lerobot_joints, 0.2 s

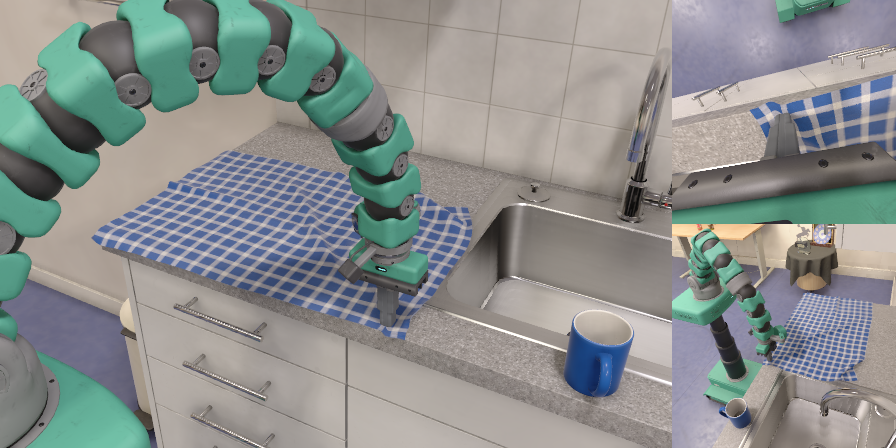R joints 14 17 13 22 -26 14 -15, 549 -255 14, 2 -2 -100, 0 100 -2, 0. Torso joints 437. Camera -257 -625 713, 74 43 -51, 49 -87 -1
{"j1.pos": 13.6, "j2.pos": 17.1, "j3.pos": 13.3, "j4.pos": 21.5, "j5.pos": -25.7, "j6.pos": 13.6, "j7.pos": -15.4, "grip.pos": 0, "t1.pos": 436.7}

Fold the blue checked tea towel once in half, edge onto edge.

{"j1.pos": 13.9, "j2.pos": 17.3, "j3.pos": 13.8, "j4.pos": 21.2, "j5.pos": -25.9, "j6.pos": 13.8, "j7.pos": -16.7, "grip.pos": 33, "t1.pos": 436.6}
